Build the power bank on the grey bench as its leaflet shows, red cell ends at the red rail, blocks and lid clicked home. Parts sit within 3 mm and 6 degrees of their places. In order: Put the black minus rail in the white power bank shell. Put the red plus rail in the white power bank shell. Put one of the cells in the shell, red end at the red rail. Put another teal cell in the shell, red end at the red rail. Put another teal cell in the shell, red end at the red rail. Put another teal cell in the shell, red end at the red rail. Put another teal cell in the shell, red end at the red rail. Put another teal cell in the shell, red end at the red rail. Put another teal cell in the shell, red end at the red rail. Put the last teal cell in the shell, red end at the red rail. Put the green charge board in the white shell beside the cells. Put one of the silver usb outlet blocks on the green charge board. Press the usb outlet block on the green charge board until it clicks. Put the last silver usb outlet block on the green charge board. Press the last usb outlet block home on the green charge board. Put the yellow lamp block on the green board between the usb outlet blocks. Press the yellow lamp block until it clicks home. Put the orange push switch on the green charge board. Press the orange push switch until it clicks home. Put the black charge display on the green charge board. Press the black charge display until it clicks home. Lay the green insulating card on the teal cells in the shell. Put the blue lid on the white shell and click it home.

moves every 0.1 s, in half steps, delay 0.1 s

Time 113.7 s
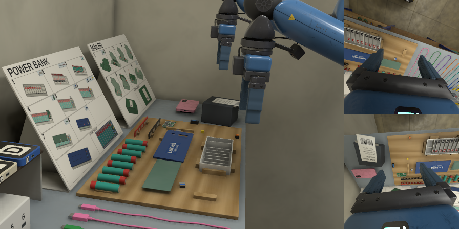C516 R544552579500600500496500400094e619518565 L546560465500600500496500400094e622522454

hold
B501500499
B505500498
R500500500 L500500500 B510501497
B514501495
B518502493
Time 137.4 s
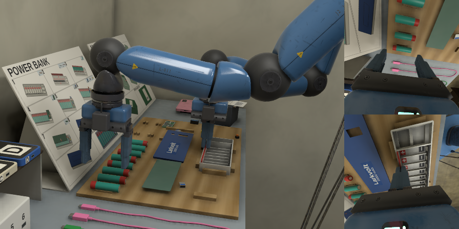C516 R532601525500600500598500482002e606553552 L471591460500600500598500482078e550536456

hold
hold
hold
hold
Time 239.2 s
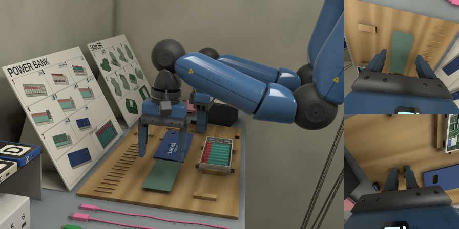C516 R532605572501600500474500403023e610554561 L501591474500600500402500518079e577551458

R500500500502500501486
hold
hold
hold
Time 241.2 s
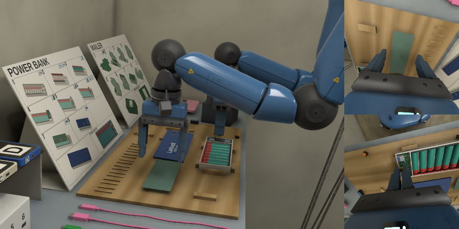C516 R543597544500600500482500402010e620555558 L501591474500600500402500518079e577551458

hold
R500500500
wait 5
R501502498
R500506500
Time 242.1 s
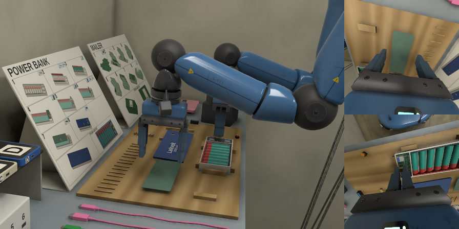C516 R542598544500600500482500402010e619555558 L501591474500600500402500518079e577551458

R500510500
R500512500
R502510501
R502506501501500498506
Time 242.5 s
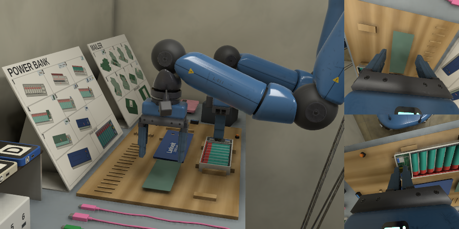C516 R542600543500600500482500402010e620555558 L501591474500600500402500518079e577551458

hold
hold
hold
hold
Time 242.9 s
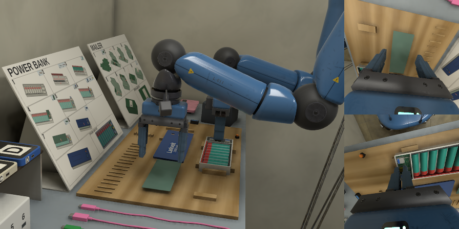C516 R543601544501600500482500402016e620555558 L501591474500600500402500518079e577551458

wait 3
R501498496
R503498492
R503496492
R505496494
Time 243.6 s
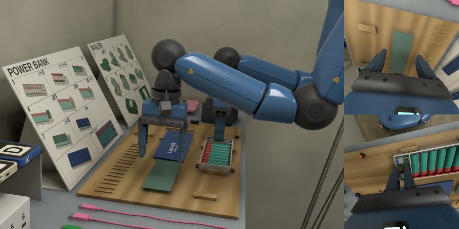C516 R543600543501600500482500402016e620555558 L501591474500600500402500518079e577551458

hold
hold
R500500500500498500484
hold
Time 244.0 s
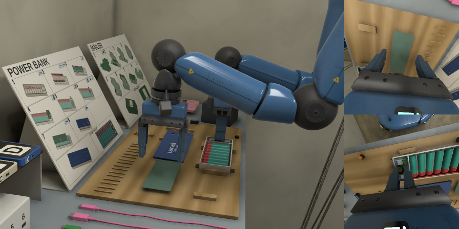C516 R543600542501600500482500402016e620555558 L501591474500600500402500518079e577551458

hold
hold
hold
R500500500
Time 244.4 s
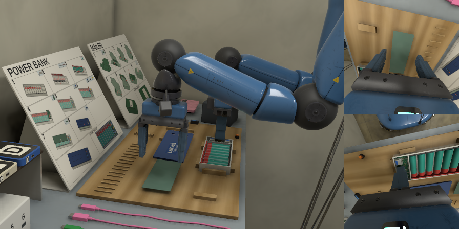C516 R543600542501600500483500401000e620555558 L501591474500600500402500518079e577551458

R500504500
R500510500
R501514498
R501514498
R500520500
